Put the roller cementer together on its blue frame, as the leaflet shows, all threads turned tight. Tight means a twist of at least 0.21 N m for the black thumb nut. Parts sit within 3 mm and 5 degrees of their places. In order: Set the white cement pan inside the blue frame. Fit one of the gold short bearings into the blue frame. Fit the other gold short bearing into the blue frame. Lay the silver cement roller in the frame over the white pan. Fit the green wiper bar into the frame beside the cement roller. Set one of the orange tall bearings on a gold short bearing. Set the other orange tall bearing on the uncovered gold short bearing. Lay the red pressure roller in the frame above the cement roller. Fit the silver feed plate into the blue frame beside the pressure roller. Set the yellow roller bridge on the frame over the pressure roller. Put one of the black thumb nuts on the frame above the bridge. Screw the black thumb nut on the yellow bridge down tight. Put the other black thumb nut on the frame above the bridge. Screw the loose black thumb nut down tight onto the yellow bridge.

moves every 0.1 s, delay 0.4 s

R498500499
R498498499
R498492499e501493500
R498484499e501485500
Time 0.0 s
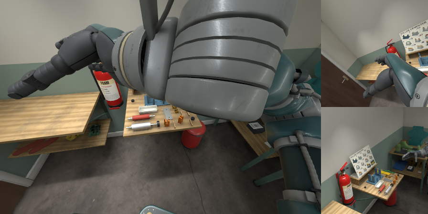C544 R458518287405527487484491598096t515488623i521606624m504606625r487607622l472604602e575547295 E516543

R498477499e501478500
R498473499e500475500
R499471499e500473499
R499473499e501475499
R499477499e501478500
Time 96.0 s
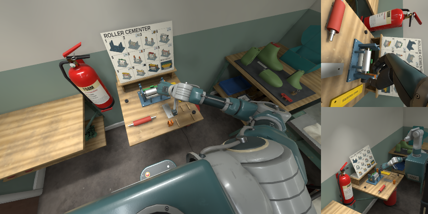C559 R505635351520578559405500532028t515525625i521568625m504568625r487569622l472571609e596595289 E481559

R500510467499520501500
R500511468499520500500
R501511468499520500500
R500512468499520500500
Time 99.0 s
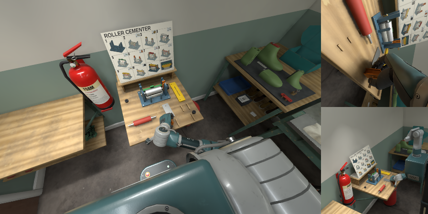C559 R513665315553582520466499594027t515526625i521568625m504568625r487568622l472571609e577626262 E481559

Rt501515495i500493498m500497498
R500494499t501517494i500491497m500495498e503497504
R500484499t501517495i500490497m500495498
R498471501t501517494m500494498
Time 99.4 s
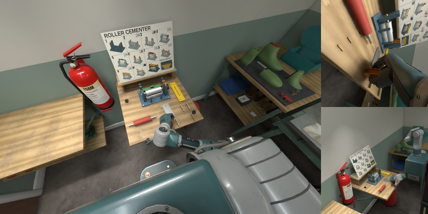C559 R513665315553582520466499594019t515531624i521565626m504565625r487562622l472564609e577626262 E481559

R495459503i499489496
R490453507500498500500i499490497
R485452513500495500500t501516495e485501526
R482457518500490500500
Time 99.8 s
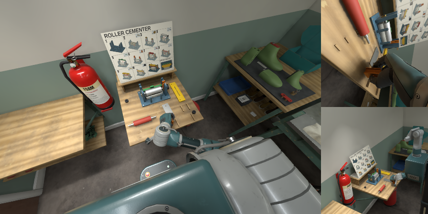C559 R514659315553582520466499594016t515533624i521564625m504565625r487561622l472562609e577625263 E481559

R481463520500485500500
R482469520500481500500
R482471520500480500500t501514495r500499500
R483474520500480500500
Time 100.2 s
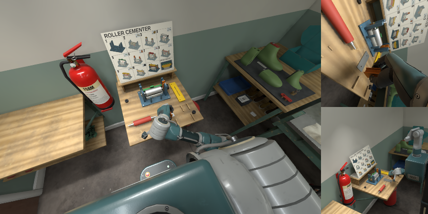C559 R509641320552582524459499591016t515533624i521564625m504565625r487561622l472562609e571625273 E481559

R483476520500480500500m501495498
R484480518500480500500i500491497
R485482517500480501500
R486484515501481501500
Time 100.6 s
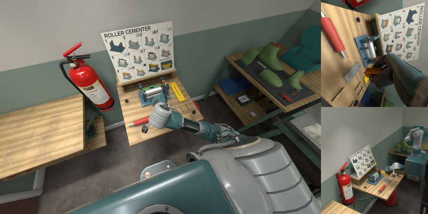C559 R501629329544582536436500577016t515533624i521564625m504564625r487560622l472562609e570622283 E481559

R487486514501481501500
R485489514500480500500
R484492514500480500500t501515495i499490497
R483494516500480500500
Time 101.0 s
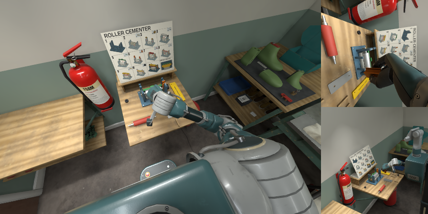C559 R495622336532582547418500557016t515533624i521564625m505565625r487560622l472562609e573616290 E481559

R482496517500480500500
R480497520500481501500
R479499521500481501500
R479502522500480501500
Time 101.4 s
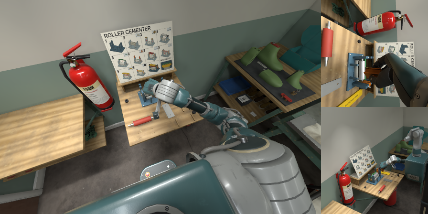C559 R488618343518582554405500532016t515533624i521564625m505565625r487560622l472562609e575610295 E481559

R479504523501480500500
R479506524501480500500
R478509523500480500500
R480512522500481501500
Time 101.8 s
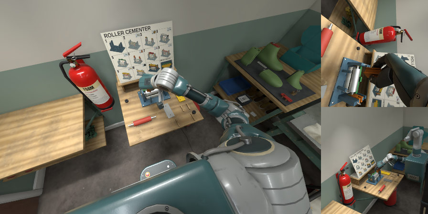C559 R479618352503582557400500505016t515533624i521564625m505565625r487560622l472562609e575605301 E481559

R482515519500482500500
R485517516501486500500
R487519513501491500500
R490520509
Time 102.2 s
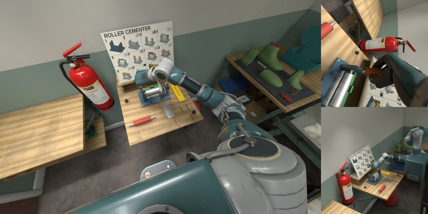C559 R471622362487582556403500478016t515533624i521564625m505565625r487560622l472562609e570601307 E481559

R494517504
R497512500500500500500
hold
hold
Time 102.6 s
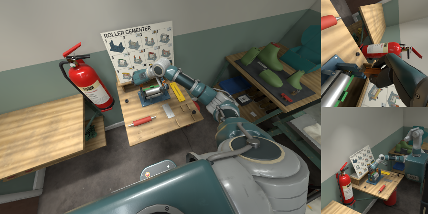C559 R465630368479582554407500464016t515533624i521564625m505565625r487560622l472562609e564602309 E481559

hold
hold
R501500499499498500500
R502501499497497501500
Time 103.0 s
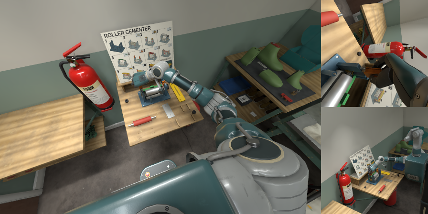C559 R464633368479582554407500464016t515533624i521564625m505565625r487560622l472562609e563603309 E481559

R502503499
R500504499499499501500
R500506498
R499506498
R499506498
R499506499
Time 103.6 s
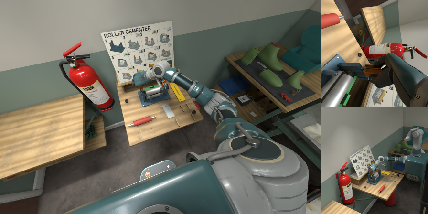C559 R465634368477583551408498462016t515533624i521564625m505565625r487560622l472562609e563603309 E481559

R500505499
R500503498
hold
R499499499
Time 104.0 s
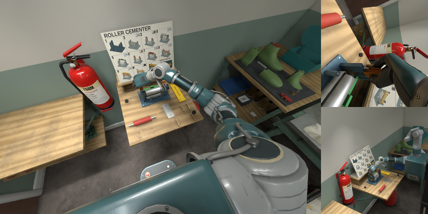C559 R465636368476583551408497461016t515533624i521564625m505565625r487560622l472562609e563604308 E481559

R499499499
hold
R499502499
R499506499500500499500
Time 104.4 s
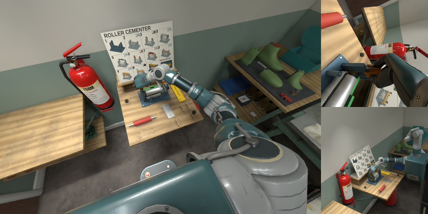C559 R465638368476583551408497461016t515533624i521564625m505565625r487560622l472562609e563604308 E481559

R499512499
R499517498
R500519498
R500518499
R500515499
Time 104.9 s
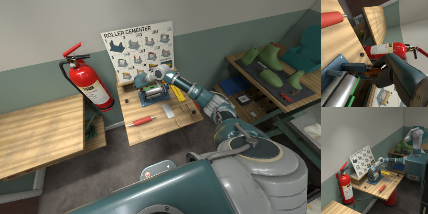C559 R465639368477583551408498461016t515533624i521564625m505565625r487560622l472562609e562605308 E481559

R500512499t501515496i500489497m500494498r501497499
R500507499
hold
hold
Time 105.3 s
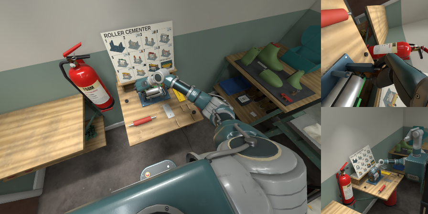C559 R465647368477583551408498461016t515533624i521564625m505564625r487561622l472562609e561607306 E481559

R500500499t501513495i499491497m500495498
Rt501512496i499492497
Rt501509497i499494498m500497499r500498499
Rt500503500i500498500m500499500r500499500
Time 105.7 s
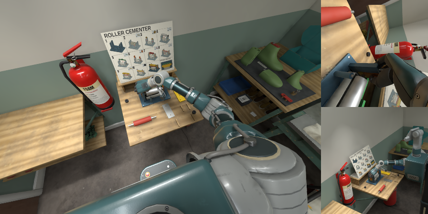C559 R465649368477583551408498461016t515533624i522564625m505564625r488560622l472562609e561608305 E481559

Rt500500501i501500500m500501500r500501500l500501500
Rt500499500i501501500m500501500r500501500l500502500
Rt500498500i500502500m500502500r500502500l500503500
Rt500498499i500502500m500503500r500502500l500503500
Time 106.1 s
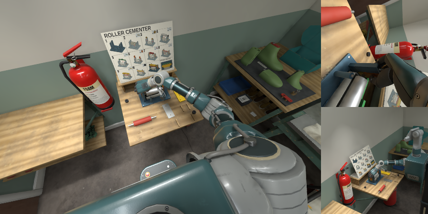C559 R465649368477583551408498461017t515532624i521564625m504564625r487561622l472562609e561608305 E481559

Rt500497500i500503500m500504500r500504500l500503500
Rm500502500r500503500
Rt500496500i500501500m500499500r500505500l500505500
Rm500499500l500505500
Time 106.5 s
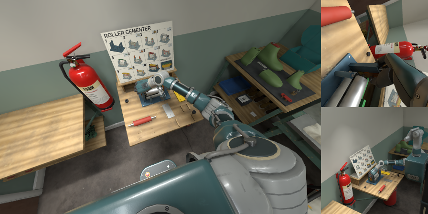C559 R465649368477583551408498461022t515530624i522567625m504567625r487563622l472565609e561608305 E481559

R499497498i499500500
R499486498
R499473499
R499464499500501500500
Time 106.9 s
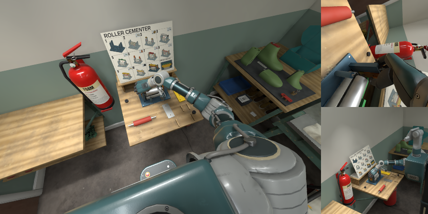C559 R465649368477583551408498461027t515526624i522568625m504568625r487568622l472569609e561608305 E481559

R500466499
R500478498500501500500
hold
R499499498
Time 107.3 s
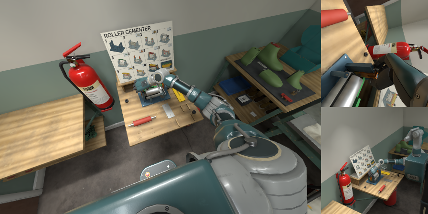C559 R465641368477583551408498462028t515525624i521568625m504568625r487569622l472571609e562605307 E481559

hold
hold
Rt500499501i500502501
Rt500491502i501511503m500506502r500495497l500499500
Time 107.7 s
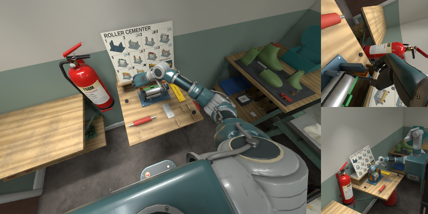C559 R465635368478583551407498463028t515525624i521568625m504568625r487569622l472571609e563604308 E481559

Rt500478502i502524502m500519503r501481485l503486495
Rt500469499i502528499m501530501r502470463l507470479
Rt501472497i502525496m502526500r502478454l507470461
Rt500482496i501515496m502521497r501491461l504484460
Ri501508498m501511498r501499483
Rl500500490
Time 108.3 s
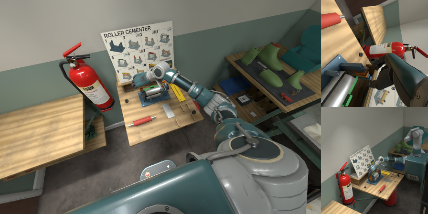C559 R465635368478583551407498463067t515506627i523590628m504585628r489549606l475555603e563604308 E481559

Rr500500498l500500498
Rr500500498l500500498
Rl500500498
Rr500500499
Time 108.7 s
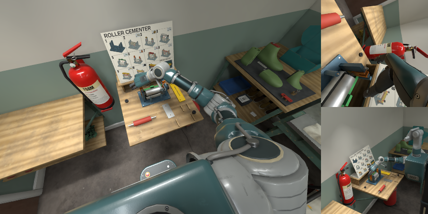C559 R465635368478583551407498463096t515488623i524606624m506606625r490539570l479539564e563604308 E481559

R499500495500503500500t500512502i500495501m500494500r500501498l500500498
R498500489499507501500t500518502i500489501m500489500
R498501481499512502500t500517501i500488501m500488500
R497501475499516502500t500512500i500488500m500488500
R497502470499519502500t500512500i500488500m500488500
R496502469499520502500t500507500i500489500m500488500
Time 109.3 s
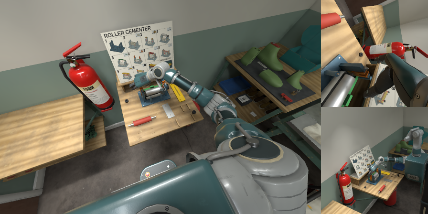C559 R465635367479583551406498465095t515493624i524603625m506603625r490540567l479539561e564604307 E481559

R496503469499520503500t500504500i500499500m500496500
R496503470499520503500t501510499i500498500m500498500r500500499l500500499
R496504470500520503500t500501500i500498500m500498500r500501500
R496504471500520503500t500501500i500495500m500495500
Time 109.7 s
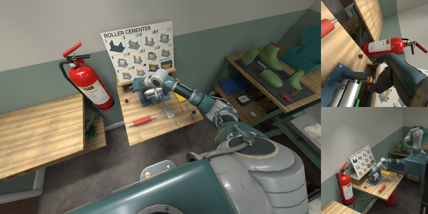C559 R465636357488584553401494487061t515511624i524587626m506587625r490540566l479539560e565611300 E481559

R496505470500520502500i500495500m500495500r500500501
R497505470501520502500t500506500i500497500r500499500
R497506470501520502500t501516497i499493499m500494498r500500497l501501498
R497506471501520502500t500499500i500499500m500499500r499500500l501500500
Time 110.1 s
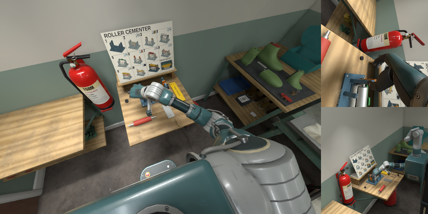C559 R464637346499584554402490515050t515517624i524583626m506583625r490540566l478539559e561622289 E481559

R497507472501520502500r500500501
R497508472502520502500
R498510472502520502500m500501500l500500501e482510470
R498512472502520502500t500498500e486506480
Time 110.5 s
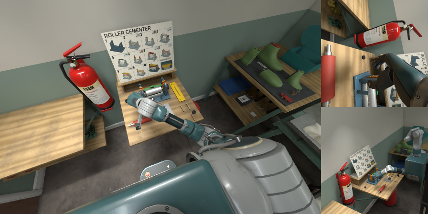C559 R463640335511584553410486541036t515525623i523577625m506576624r490540564l479539558e552631274 E481559

R499514476502519502500e487504482
R500517480502519502500e485505477
R500518484502517502500
R500517489502514501500
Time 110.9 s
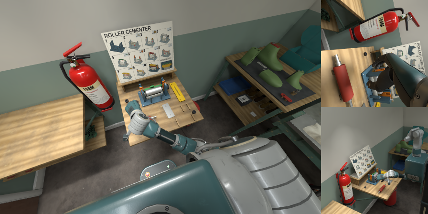C559 R463643324522584549426482564047t515516624i524578626m506578625r490540566l479539559e545635263 E481559

R501514495501511500500
R501511498501508500500
R501507499501505500500
hold
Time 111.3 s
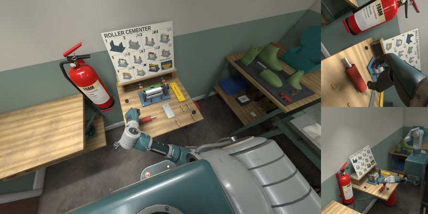C559 R464650316531584545445478580048t515515624i524578626m506578625r490540566l479539560e539637254 E481559

hold
hold
R501510503500500501500
R503520506
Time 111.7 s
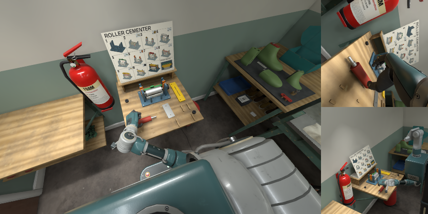C559 R465654316535584542453476585048t515515624i524578626m506578625r490540566l479539560e537637252 E481559

R505526507500501500500
R505525506
R503521504
R503515502
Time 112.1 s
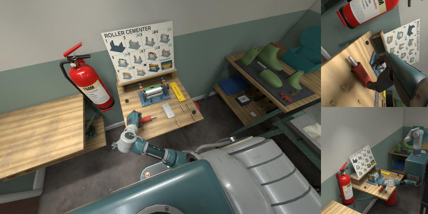C559 R465658317535584542454476585048t515515624i524578626m506578625r490540566l479539560e538637252 E481559

R501508500
hold
hold
hold
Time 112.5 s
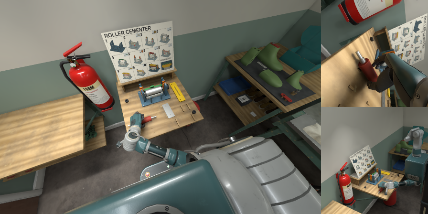C559 R467666319535584542454476586048t515515624i524578626m506578625r490540566l479539560e540637252 E481559

Rt501505500i500495500m500495500
hold
Ri500495500
Rt500504500i500494500m500495500
Rt500504500i500494500
Ri500494500m500496500
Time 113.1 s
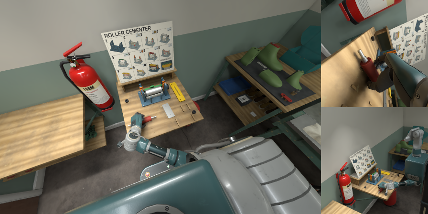C559 R467667320535584542454476586044t515517624i524576626m506576625r490540566l479539560e540637252 E481559

Rt500499500i500500499m500495500
hold
Rt500505499i499496499m500499499
R500500499t501519496i499489498m500494497r500500498l500500498
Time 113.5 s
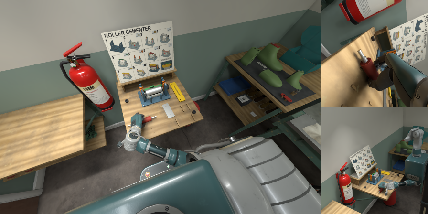C559 R467667320535584542454476586034t515521624i524570626m506570625r490540566l479539560e540637252 E481559

Rt502530492i498484497m500489496r500500497
Rt503532490i498483496m499487495l501500497
R499494499i498483495m499486495r500500497l501501497
R499483499i498482495r500500497e500500504
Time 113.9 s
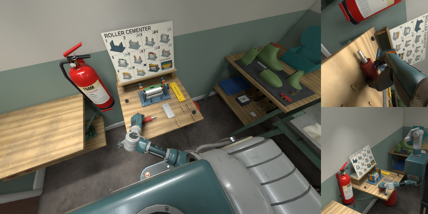C559 R467667320535584542454476586033t515521624i524569625m506568625r490540566l479539560e540637252 E481559

R499468500r500500497l501500498e498499506
R500455501t503531489r500500497l500500498e495499507
R501447505e490499510
R503444511r500501497l500500498
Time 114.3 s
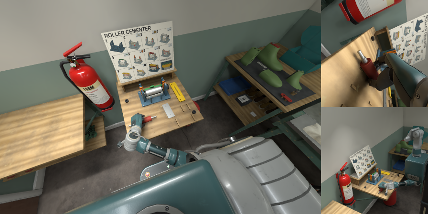C559 R467666319535584542454476586030t515523624i524568626m506567625r490540563l479540556e540637252 E481559

R505446520
R508450528l500501498
R511456536r499501498
R513463542
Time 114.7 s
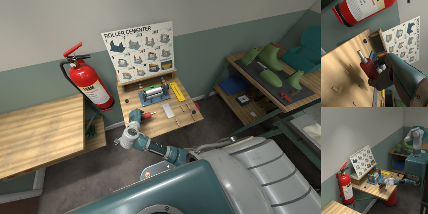C559 R468648321535584542454476586029t515523624i524568626m506567625r490540559l479540554e537637257 E481559

R514472547e503488544
R515481551r500502499l500501499e519481556
R517490554e526478554
R517498555e519483536
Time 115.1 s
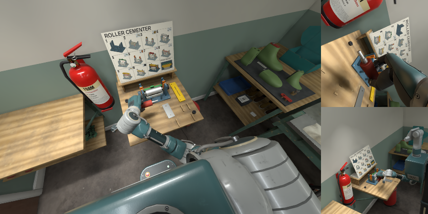C559 R471629334535584542454476586029t515523624i524568626m506567625r490541557l479541552e532635268 E481559

R516508551e510491517
R513516546e507495509
R510523537
R508526527
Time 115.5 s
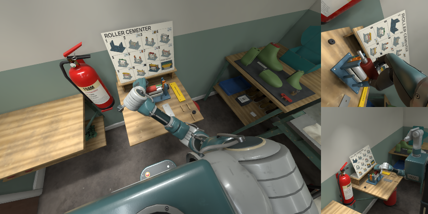C559 R478623355535584542454477586029t515523624i524568626m506567625r490543556l478542551e539627286 E481559

R504525515
R502520506
R500512500
R499505498
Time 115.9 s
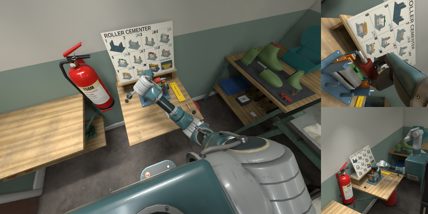C559 R483630373536584542454477586029t515523624i524568626m506567625r490543556l478542551e542625289 E481559

hold
Rt504531489i497482494m500488496
hold
hold
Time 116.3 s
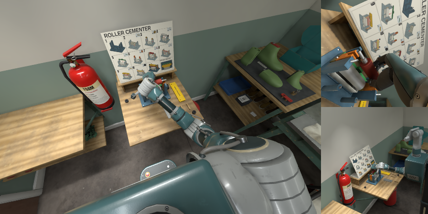C559 R484637376535584542454476586029t515523624i524568626m506567625r490543556l478542551e543626288 E481559

R498500499500501499500
R497502499500503499500
R497507500
R499510499
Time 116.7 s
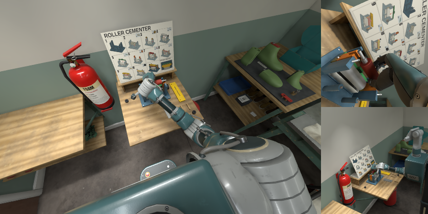C559 R484638376535584542454476586030t515523624i524568626m506567625r490543556l478542551e542626288 E481559

R500511499
R500510498
R500509498
R500508498
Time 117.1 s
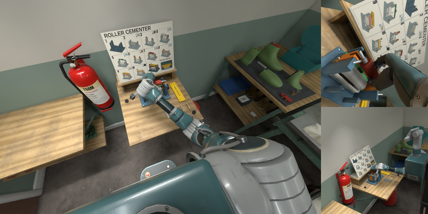C559 R483640376537583541456477587030t515523624i524568626m506567625r490543556l478542551e541626287 E481559

R500510499
R500513499
R500513499
R500512499499500499500
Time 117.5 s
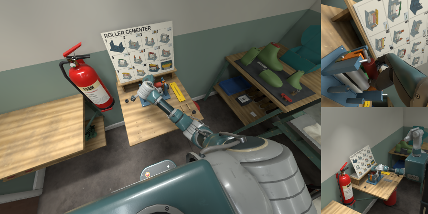C559 R483643376537583542456476587029t516524624i524568626m506568625r490543556l478542551e541627287 E481559

R500511499t503530490i498483495m500485494
hold
hold
R500503499
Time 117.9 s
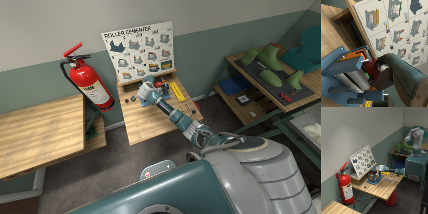C559 R483644378537583542456475587028t515525624i523567625m506568625r490543556l478542551e540627288 E481559

R500497499
R500491499
R500487498
R500488498
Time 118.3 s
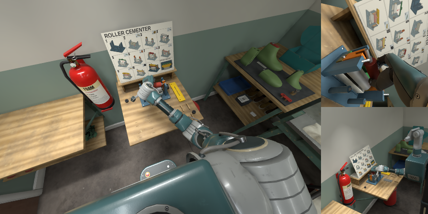C559 R483644377537583542457476587028t514525624i523567625m506569625r490543556l478542551e540627287 E481559

hold
R499497498
hold
hold
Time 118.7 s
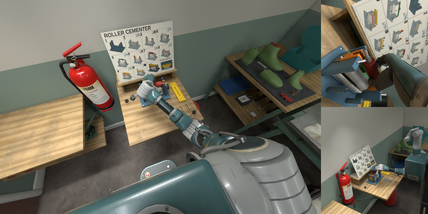C559 R483641376537583541456477587029t516524624i524567626m506568625r490543556l478542551e540627287 E481559

hold
R500500499
R500502499
R500505499
R499507499
R499508498
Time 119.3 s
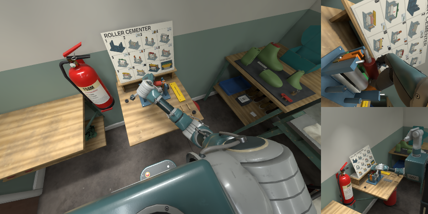C559 R483640376537583541456477587029t516524624i524567626m506568625r490543556l478542551e540627287 E481559

R499508498
R499508498
R499507499
R499504499
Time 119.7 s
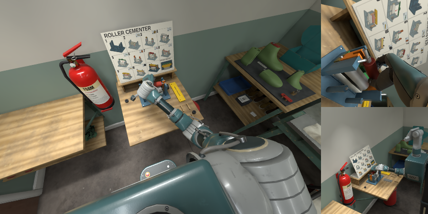C559 R483643376537583541456477587029t516524624i524567626m506568625r490543556l478542551e541627286 E481559

hold
Ri498484495m499487496
hold
hold
